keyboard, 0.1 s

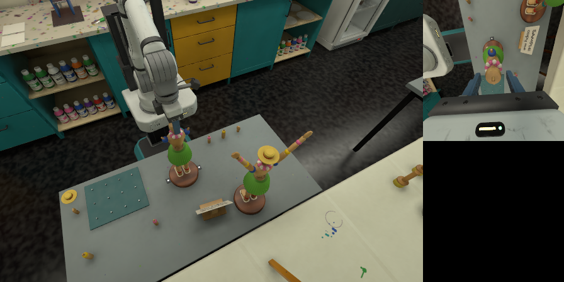R -123 559 462, 0 100 0, 45 0 -89, 57. Base. Camera 1662, 1 82 57, 100 -1 0

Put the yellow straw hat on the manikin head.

> a3 r9 s2
